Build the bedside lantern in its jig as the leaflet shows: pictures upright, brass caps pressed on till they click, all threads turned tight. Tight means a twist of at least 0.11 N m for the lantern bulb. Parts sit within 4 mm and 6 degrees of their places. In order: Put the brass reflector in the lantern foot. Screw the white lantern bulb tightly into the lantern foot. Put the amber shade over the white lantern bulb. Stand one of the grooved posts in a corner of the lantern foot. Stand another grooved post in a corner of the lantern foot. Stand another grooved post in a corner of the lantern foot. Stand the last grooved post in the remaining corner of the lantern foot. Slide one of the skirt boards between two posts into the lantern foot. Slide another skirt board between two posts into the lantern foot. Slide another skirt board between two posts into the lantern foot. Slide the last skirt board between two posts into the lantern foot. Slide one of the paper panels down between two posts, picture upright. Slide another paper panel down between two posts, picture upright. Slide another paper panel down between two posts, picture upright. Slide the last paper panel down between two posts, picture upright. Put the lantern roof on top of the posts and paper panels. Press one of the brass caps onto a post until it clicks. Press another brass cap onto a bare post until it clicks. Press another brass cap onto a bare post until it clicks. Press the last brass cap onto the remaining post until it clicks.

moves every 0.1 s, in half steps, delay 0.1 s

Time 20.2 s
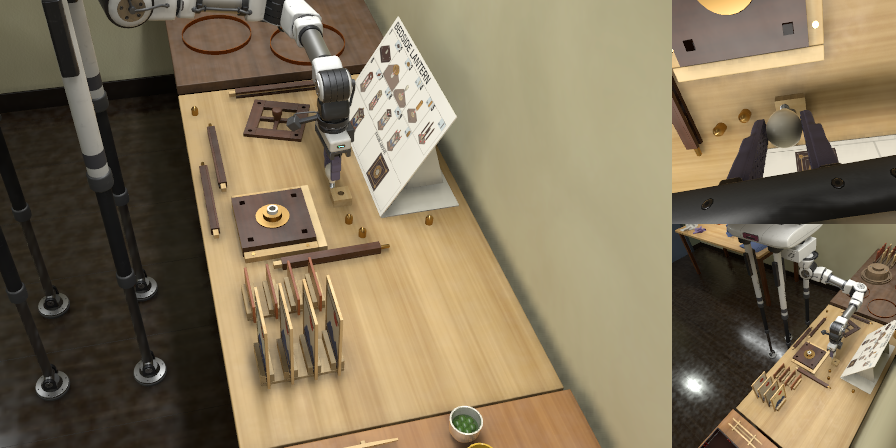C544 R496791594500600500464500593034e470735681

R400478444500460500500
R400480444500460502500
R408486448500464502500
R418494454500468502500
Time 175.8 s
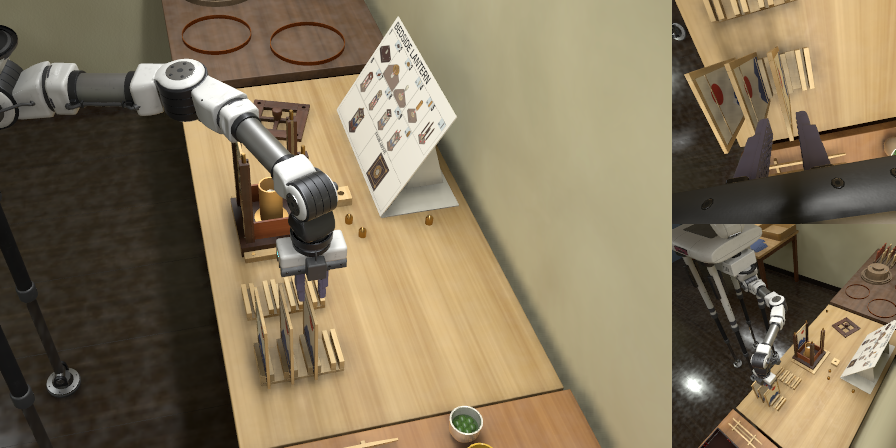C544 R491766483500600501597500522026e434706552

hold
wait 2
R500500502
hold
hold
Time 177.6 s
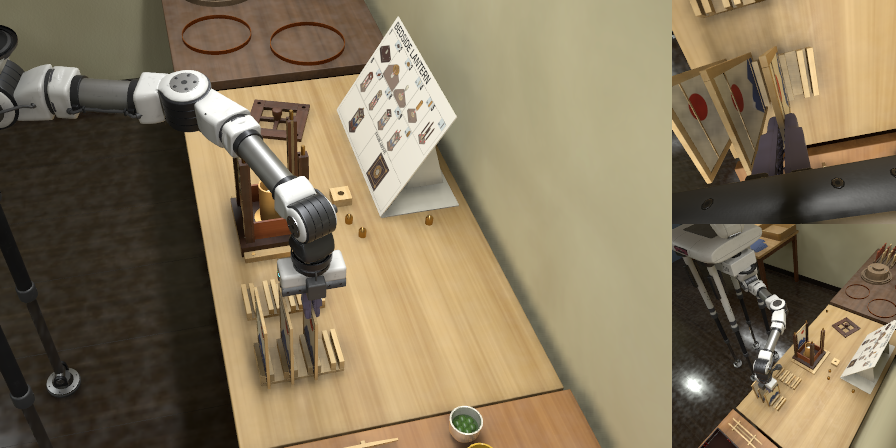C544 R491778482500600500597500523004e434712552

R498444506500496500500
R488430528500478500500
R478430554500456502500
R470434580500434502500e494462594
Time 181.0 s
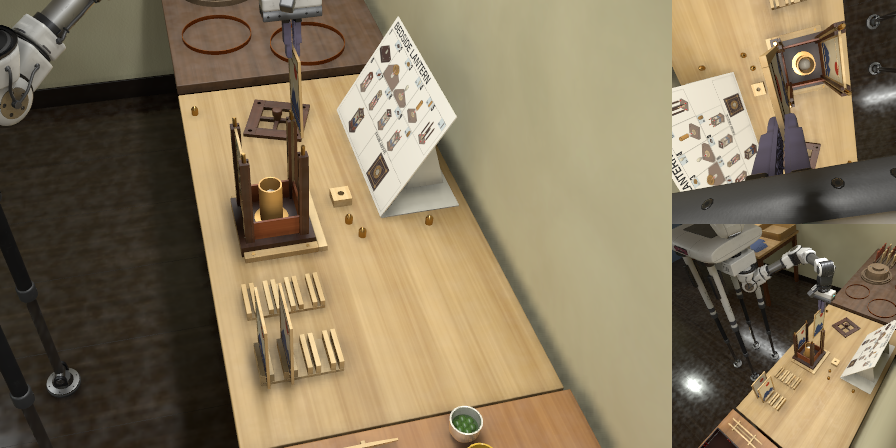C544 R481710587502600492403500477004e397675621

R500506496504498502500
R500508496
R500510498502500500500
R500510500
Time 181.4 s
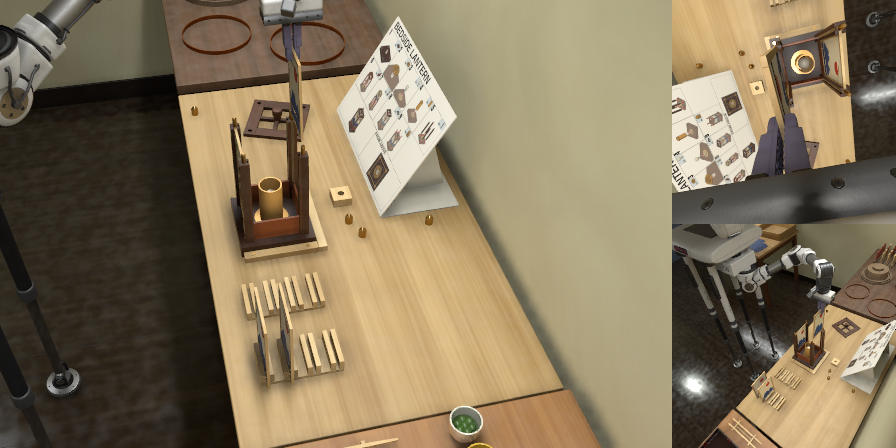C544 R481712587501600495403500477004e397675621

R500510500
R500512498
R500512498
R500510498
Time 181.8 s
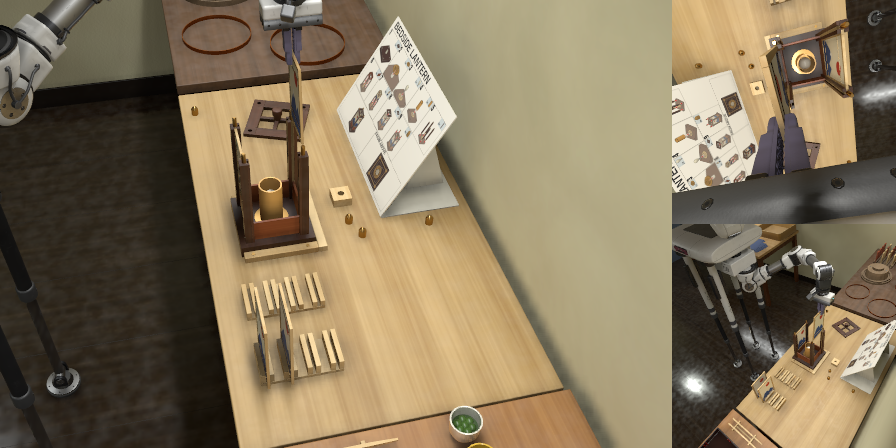C544 R481714586502600495403500477004e397675621

R500510500
R500510500
R502510500
R502508500
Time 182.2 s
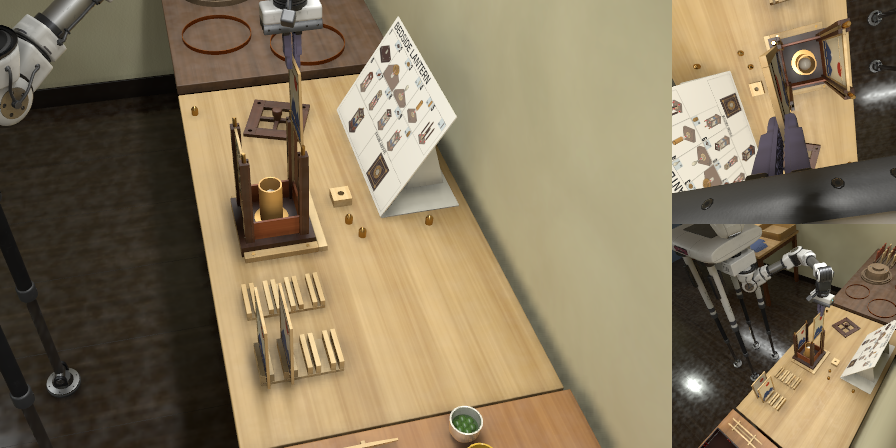C544 R481716586502600495403500477004e397676622

R500508500
R498506500
R498504504
R500502506
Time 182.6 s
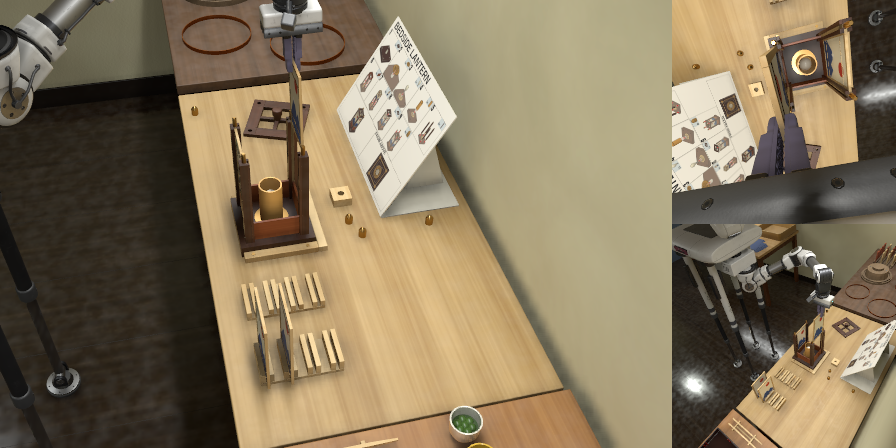C544 R481718586502600495403500477004e397677622

R500506504
R500508502
R500508500
R500506500
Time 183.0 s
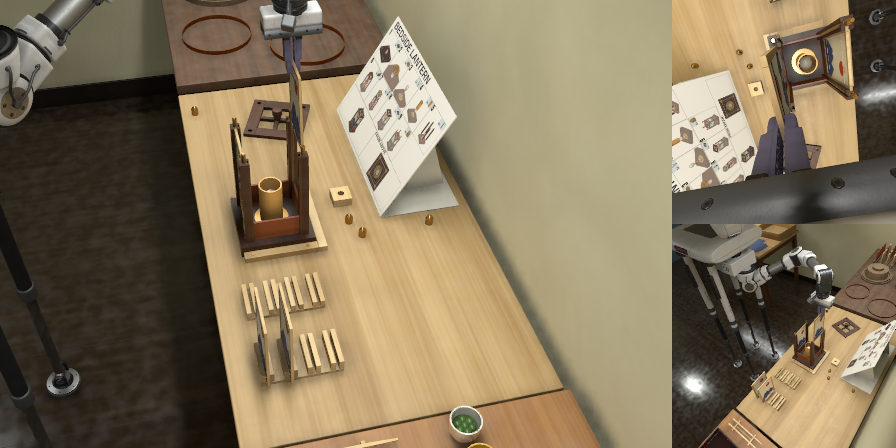C544 R481719587502600495403500477004e397677623

R500506496502500502500
R502506492504500502500
R502504492506500500500
R500502494
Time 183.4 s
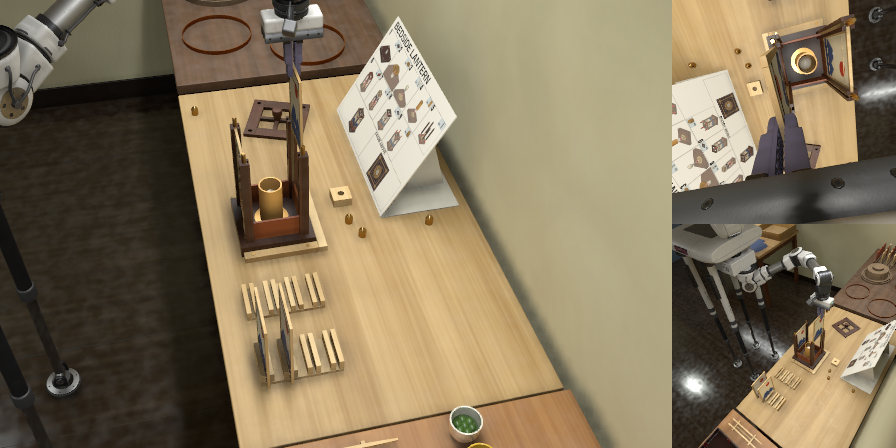C544 R481720586501600497403500477004e398677622

R500500498
hold
hold
R502520494504500502508
R502542488508500502500
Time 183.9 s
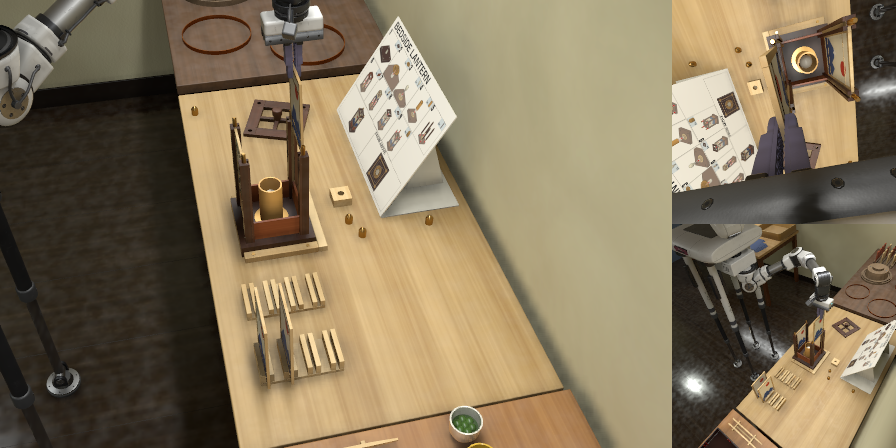C544 R481722585500600499403500477004e399677621

R502564490508500502500
R502576496
R500586500
R500588500
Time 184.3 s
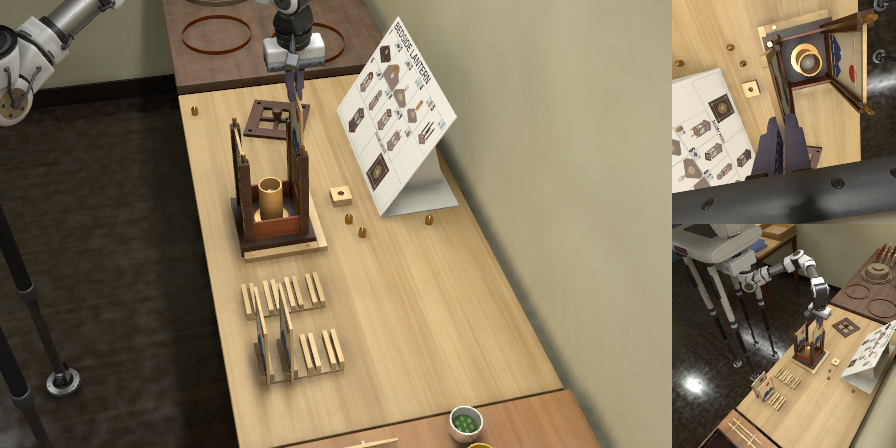C544 R481738584499600503403500477005e401683623

R502586500
R502582500e506544512
R500566500
R500546500
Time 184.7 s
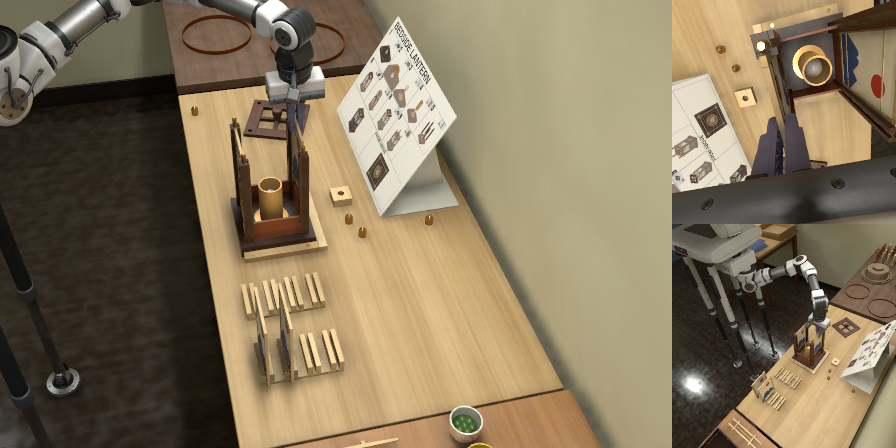C544 R481755584499600502403500477005e402691625

R500530500
R500520500500500500515
R500512500
R500504500
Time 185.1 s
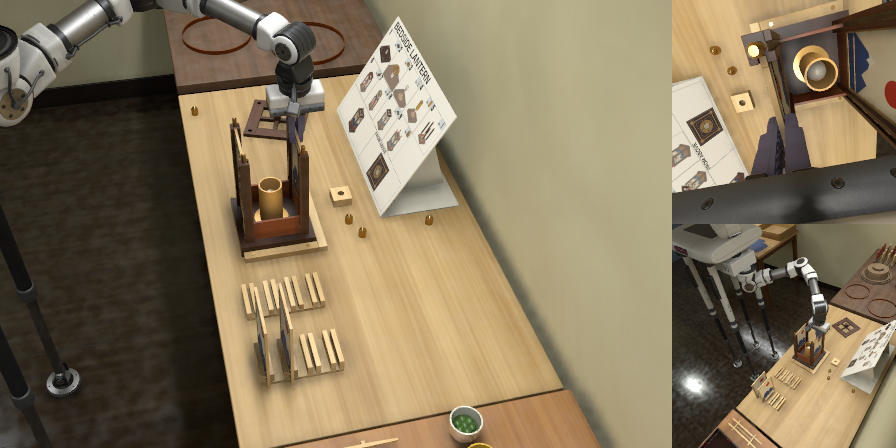C544 R481760584499600502403500477005e402694625

hold
hold
hold
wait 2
R498468500
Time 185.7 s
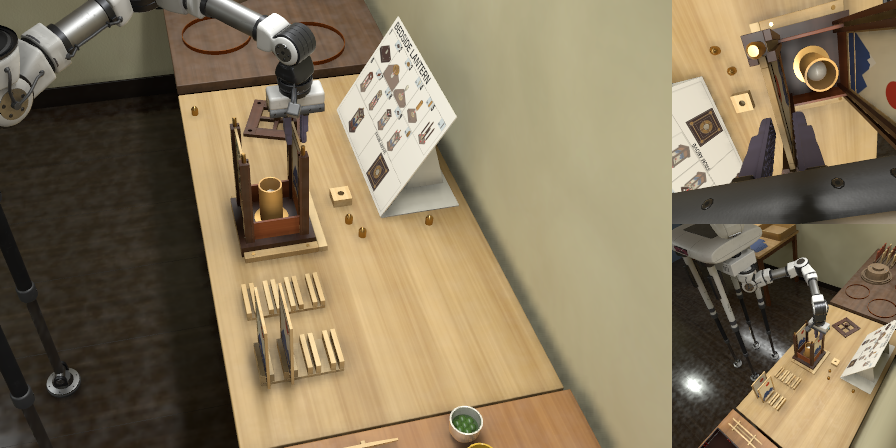C544 R481760584499600502403500477020e402694625

R498438492498506500500
R494426460498534498500
R490434424500564500506
R488448400502584500500
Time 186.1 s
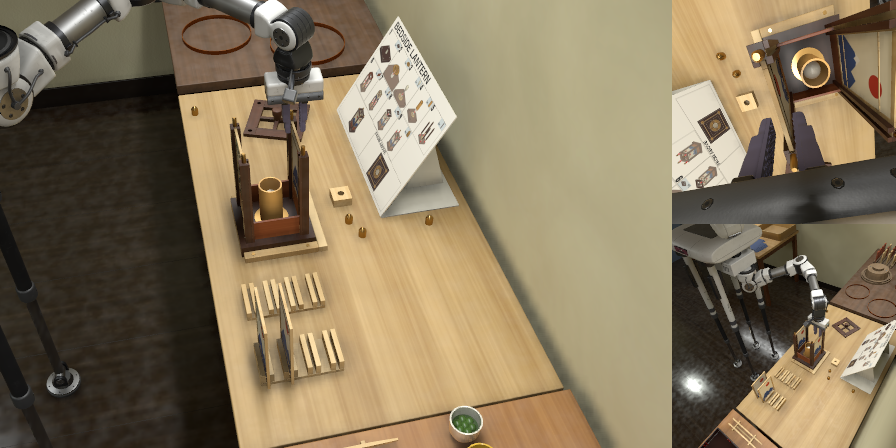C544 R480748578500600501400500494020e403688623

R488460386500592500500
R486470382500596500500
R486478382500596500500
R486488380500596500500
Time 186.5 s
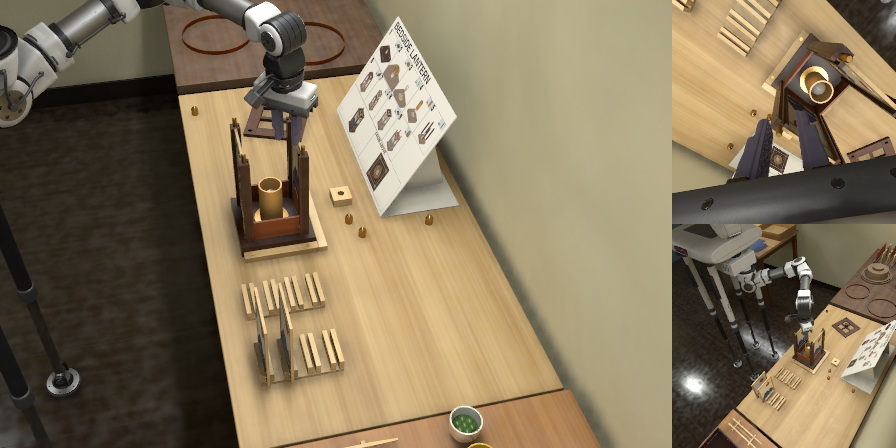C544 R478739554501600501419500559026e412686612

R486494378500596500500
R486498378500596500500
R486502380500594500500
R488508382500594500500e546526422
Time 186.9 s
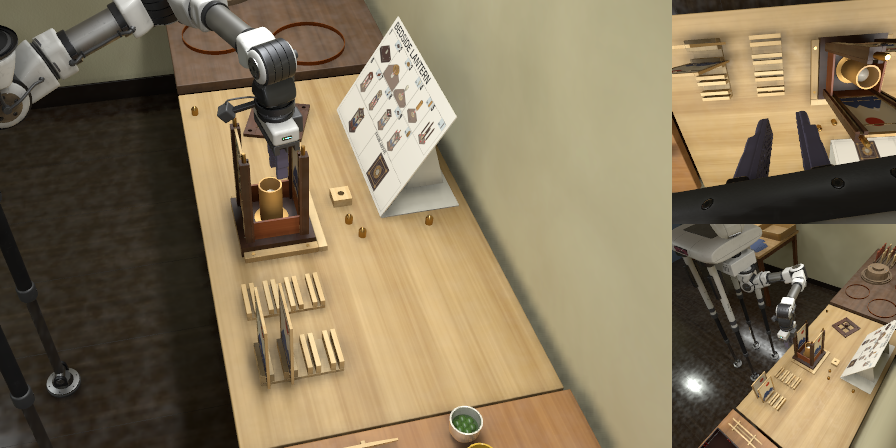C544 R475738527501600501479500598026e422689597

R488516384500596500500
R488528388500596500500
R488540392500596500500
R488552396498596500500
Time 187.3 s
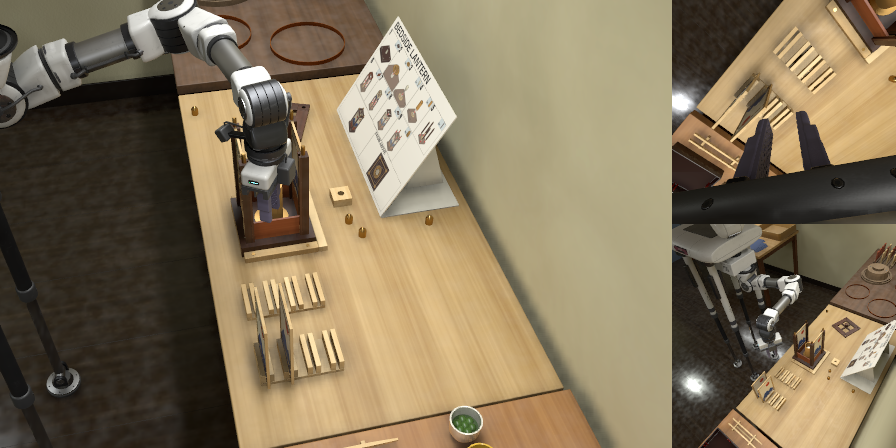C544 R472743502500600500548499588026e430695579

R488564400498594500500
R490570412500586498500
R492570426500574498500
R496564454500548500500
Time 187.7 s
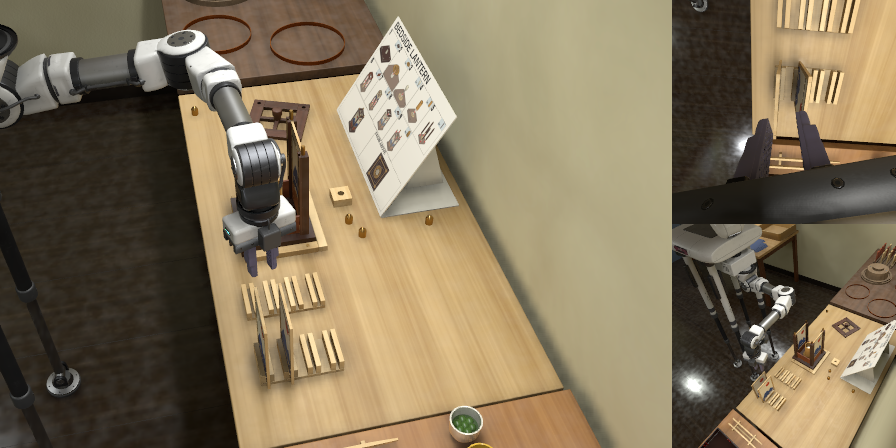C544 R470757482500600500592500538026e434704563

R498552478498522500500
R500528494
R500508500
hold
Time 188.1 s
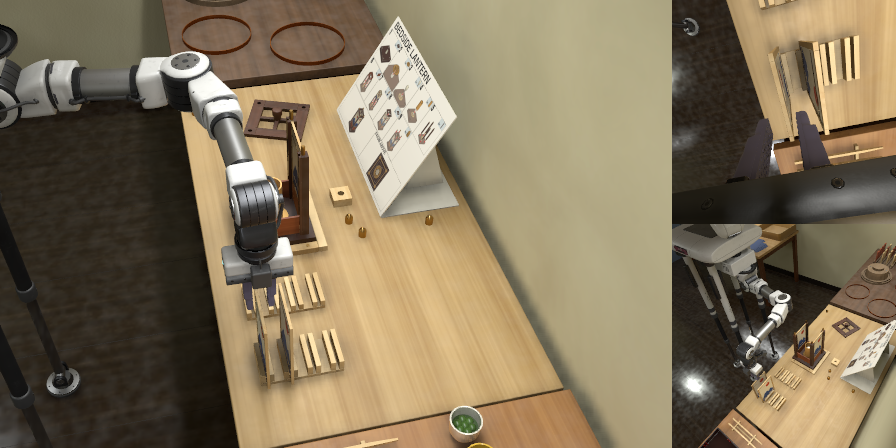C544 R469766477500600500597500523026e434708561

hold
R500524498
R502548496
R502556496502502500500
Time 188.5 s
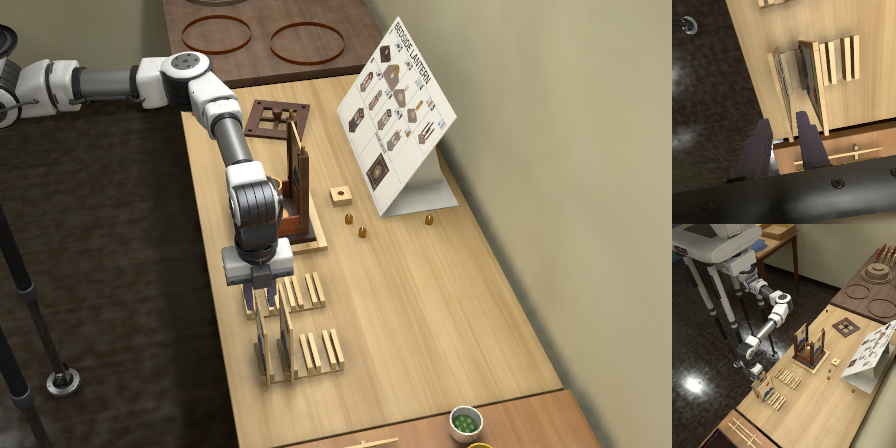C544 R469769477500600500597500523026e434710561

R500550498502502498474
R500530500500500498500
hold
hold
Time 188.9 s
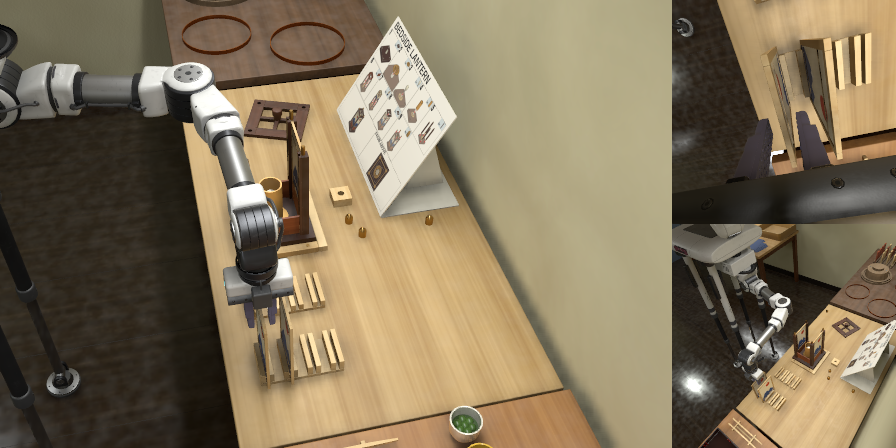C544 R470778477500600500597500522026e434713560

hold
hold
hold
hold
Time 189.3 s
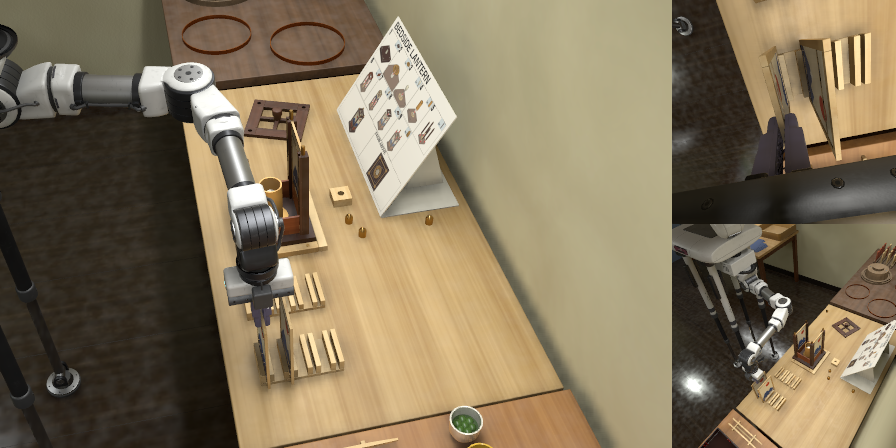C544 R470778477500600500597500523004e435713560

R500494500
R500472500
R498446506500498500500
R492432526500488500500
R486428550502476500500
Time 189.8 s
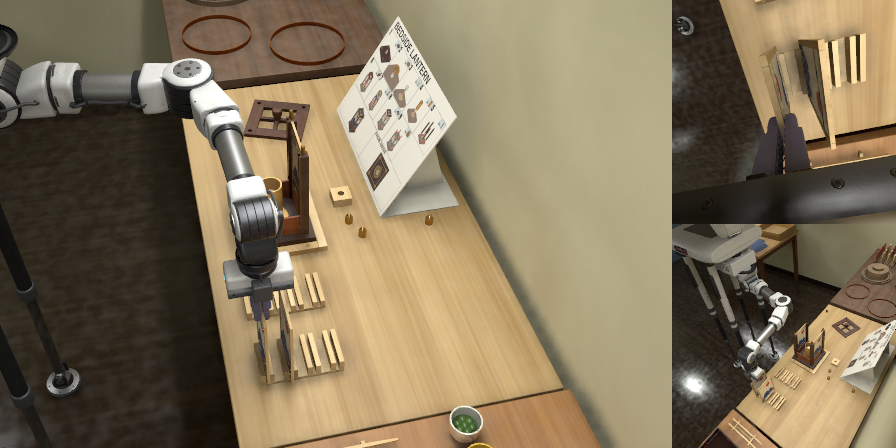C544 R469770478500600500597500524004e434708563

R480430574502464502500
R476434592502456504500
R474438600502452504500e478470592
R472438602504452502500
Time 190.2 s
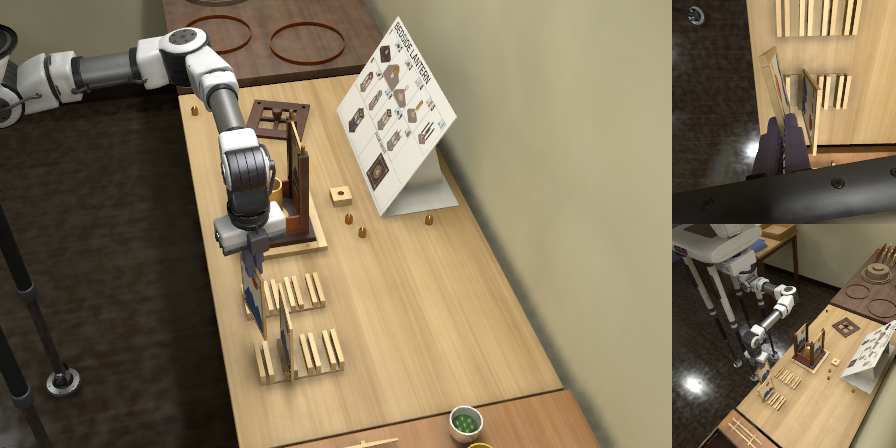C544 R465755495500600501586500550004e431700581

R474436600504452502500
R480434600502450504500
R488434600502450504500
R498434600502450504500
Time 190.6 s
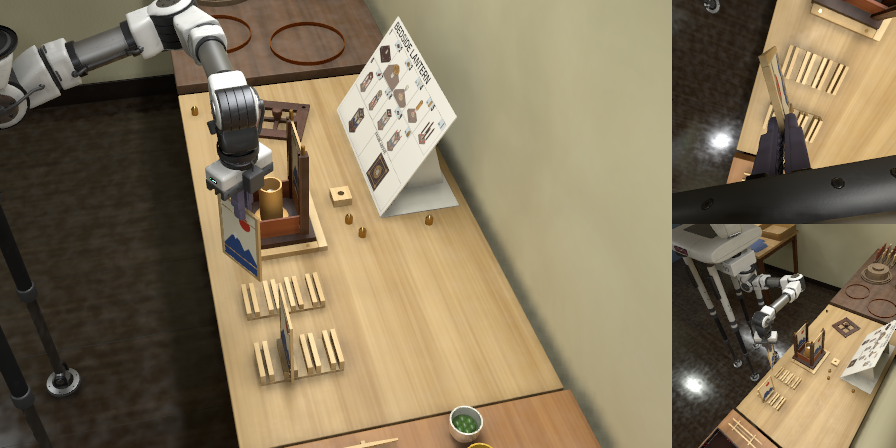C544 R460741516498600502563500578004e422692599

R510432596502448504500
R522430594502448504500
R532428590502450504500
R540430588500452504500
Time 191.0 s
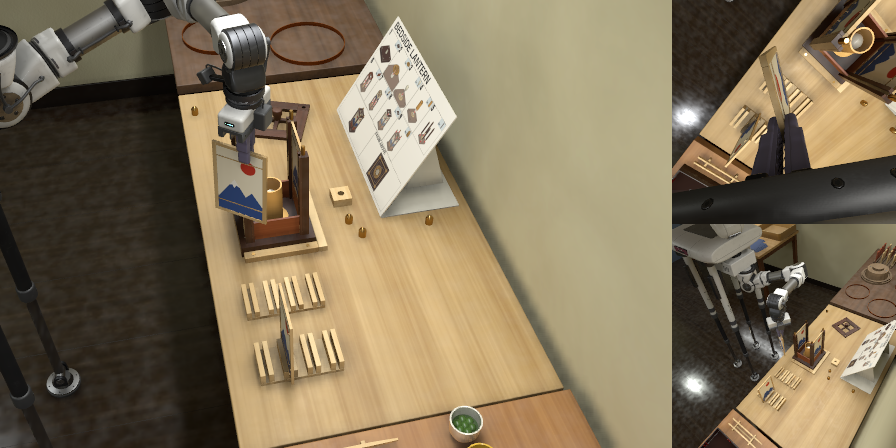C544 R463726537495600502529500596004e413684609

R544430586500452502500
R546432584502452502500
R544440578502456502500
R538456570500460502500
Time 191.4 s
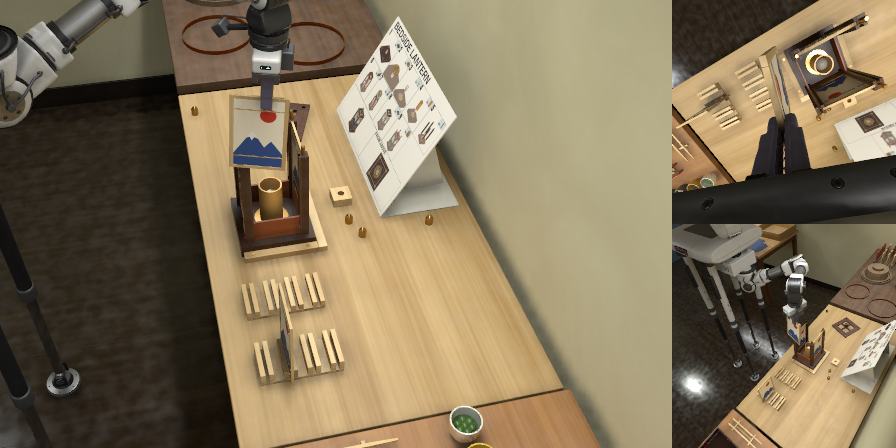C544 R472711555492600499493500600004e409677610

R524490546500474500500
R510520520500490500500
R504522504
hold
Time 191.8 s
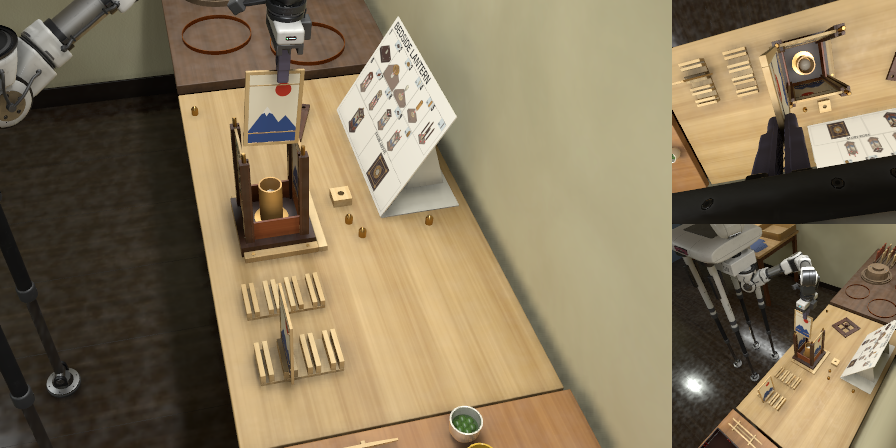C544 R477710564492600498477500597004e408677611

hold
hold
R498504500502500498500
R498508502502500496500
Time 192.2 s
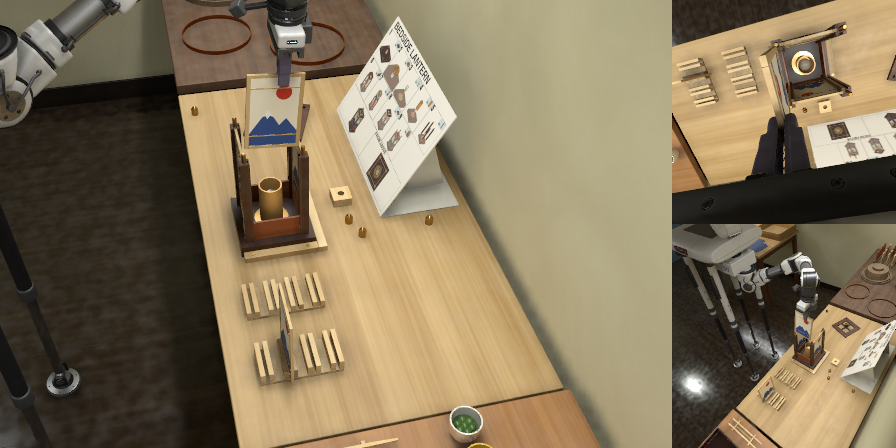C544 R477710564493600499477500597004e408677611

R498508502
R498510502500500498500
R500512500
R500512500
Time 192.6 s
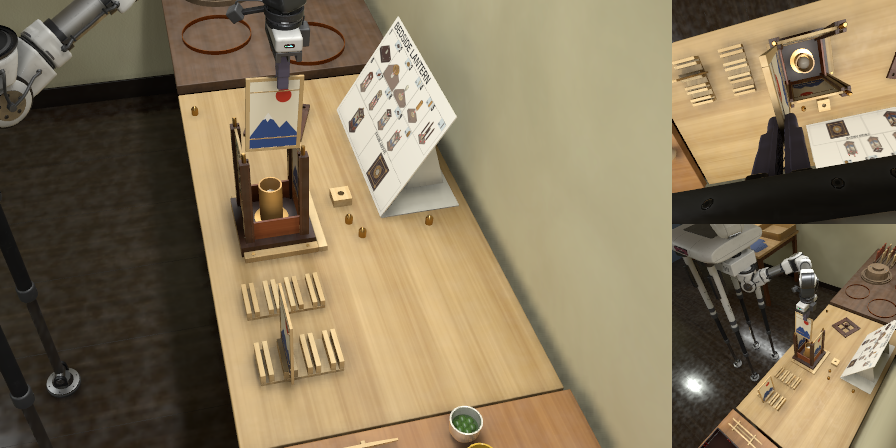C544 R476713564494600499477500597004e407678613

R500510500
R500510500
R500510500
R500510500
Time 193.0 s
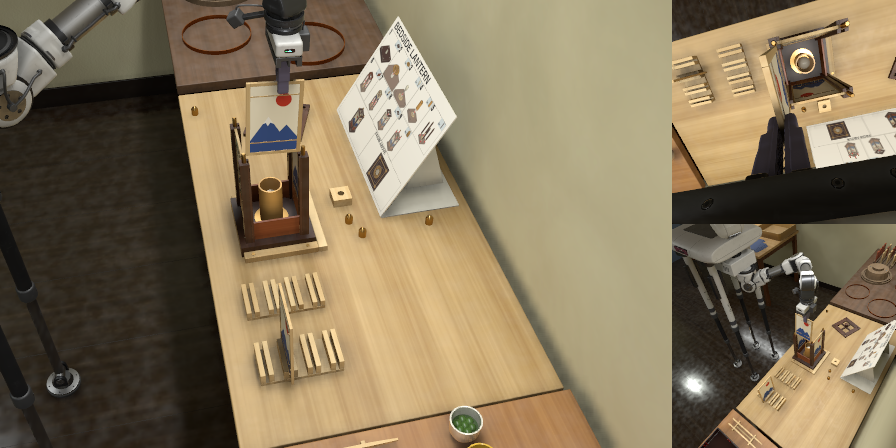C544 R476715564494600499477499597004e407679614

R500510500e504512504
R500508500
R500508500
R500508500
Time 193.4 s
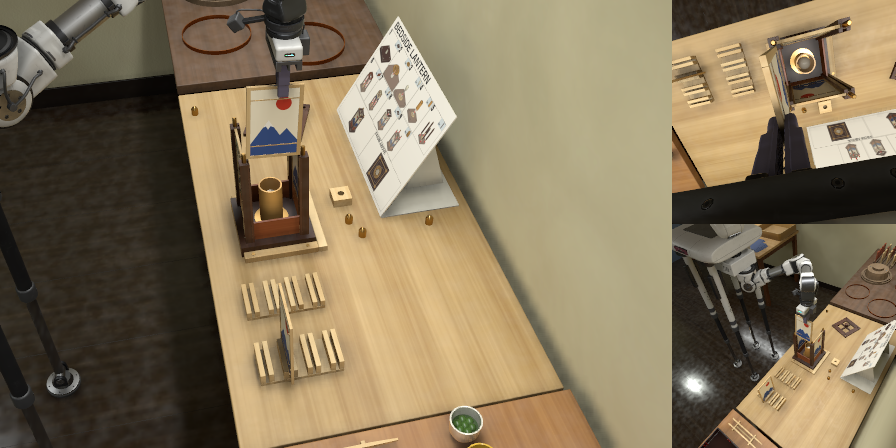C544 R476717564494600499477500597004e408681614

R500506500
R504504500
R504504500
R502506500
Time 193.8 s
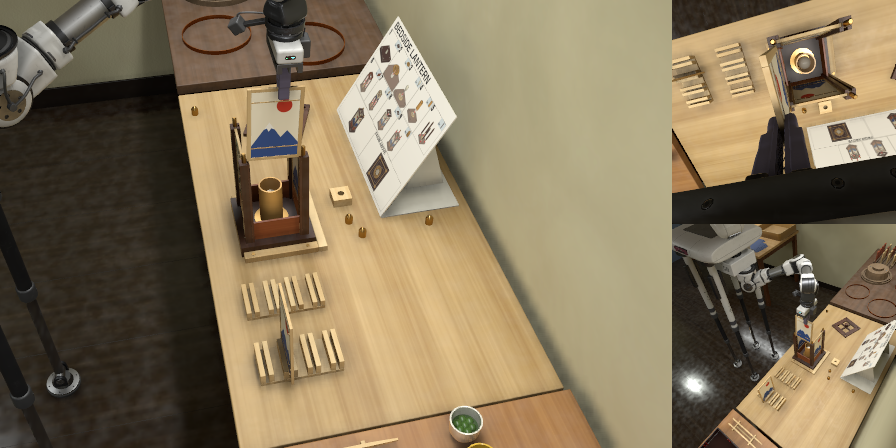C544 R477718564494600499477500597004e408682614

R500506500
R500508502
R498508500
R494506498500500496500
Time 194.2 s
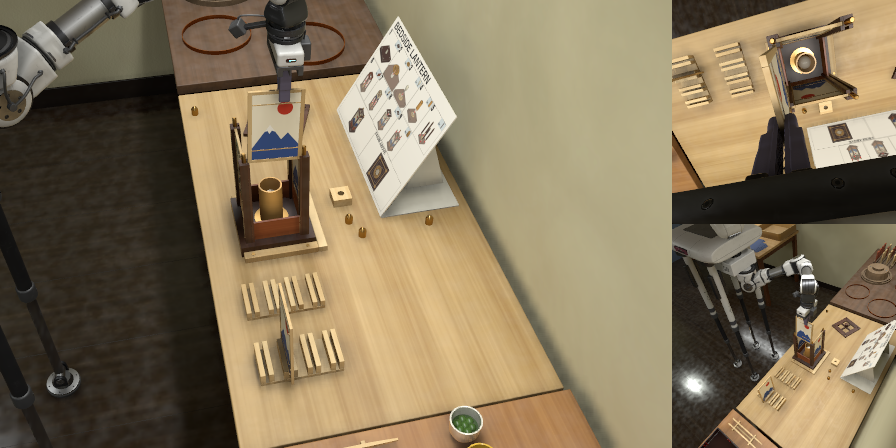C544 R477720564494600499477500597004e408682615

R492504498502500494500
R492502500
hold
hold
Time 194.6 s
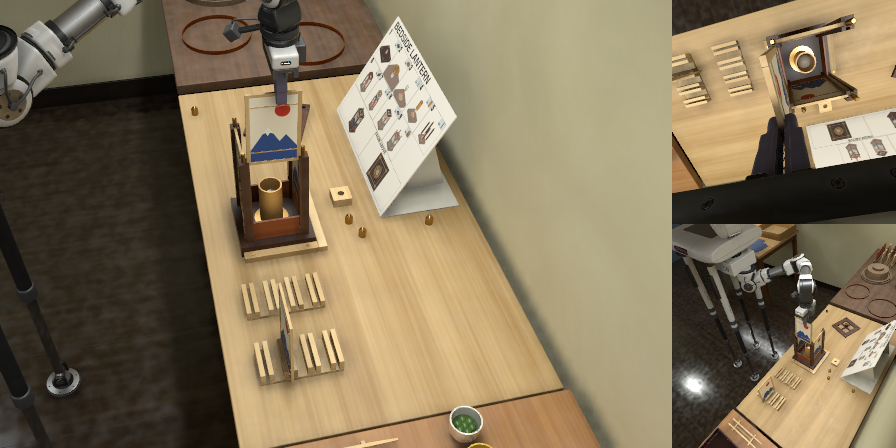C544 R475720564497600500477499597004e406682617

hold
R494520498500500494508
R488542496502500490500
R492564498
R498576500500498498500
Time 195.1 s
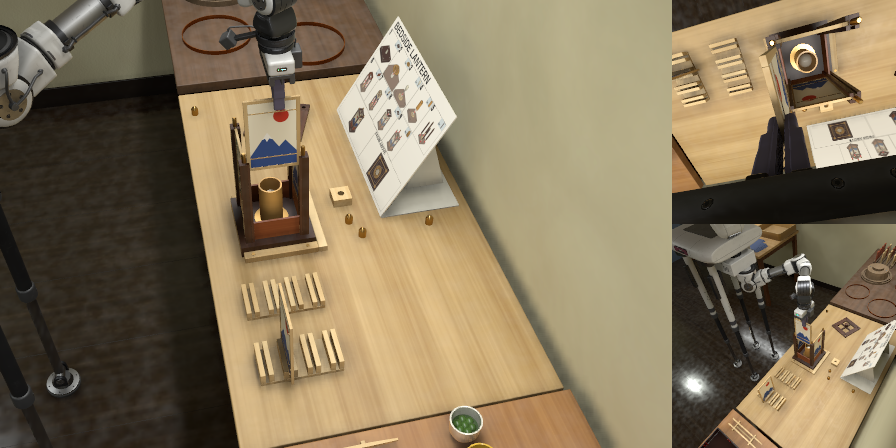C544 R474726563502600501477499597004e405685620

R500586502
R500588500
R500586500
R500582500
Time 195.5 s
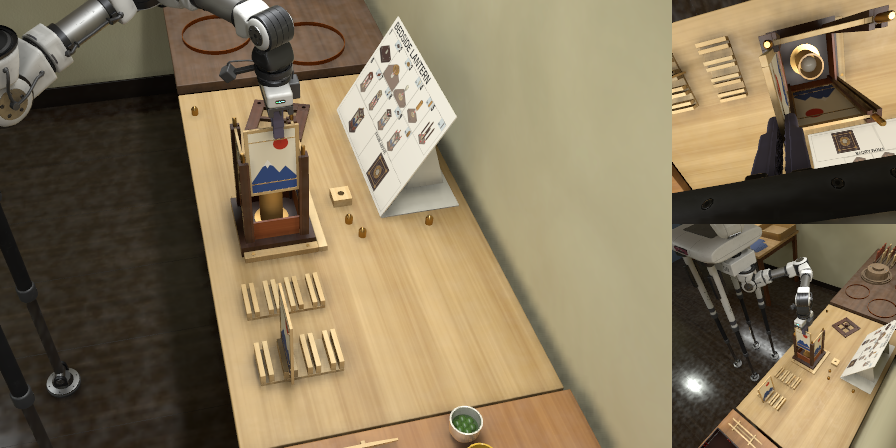C544 R474745563502600501477499597005e405693623

R500566500
R500546500
R500530500
R500522500500500500515
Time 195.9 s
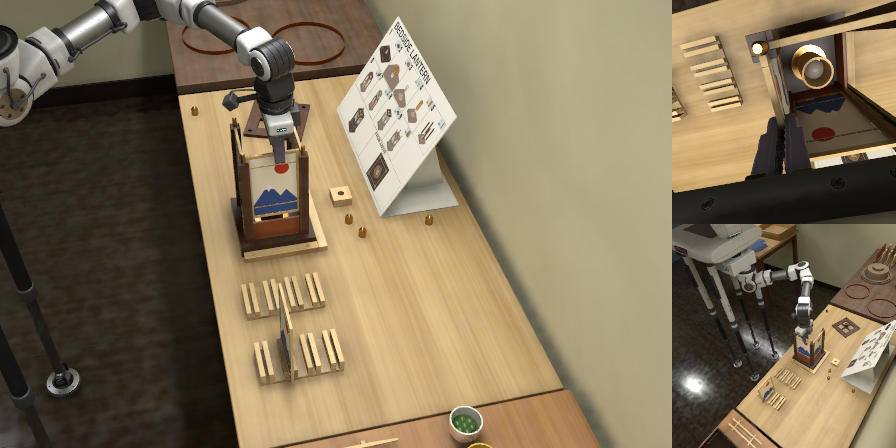C544 R474758563502600501477499597005e406699624

hold
R500502500
hold
hold
